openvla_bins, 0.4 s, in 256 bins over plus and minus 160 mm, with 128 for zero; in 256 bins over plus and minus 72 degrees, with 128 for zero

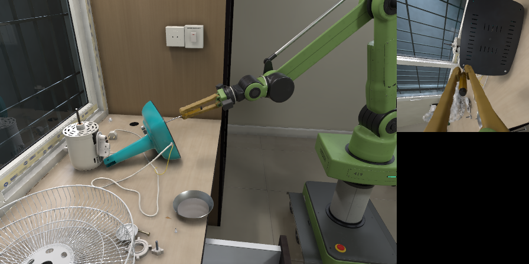R -49 -69 1008, -93 36 -1, 21 57 80, 10. Camera 606, 0 -89 -46

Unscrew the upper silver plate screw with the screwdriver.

128 128 124 198 101 129 0
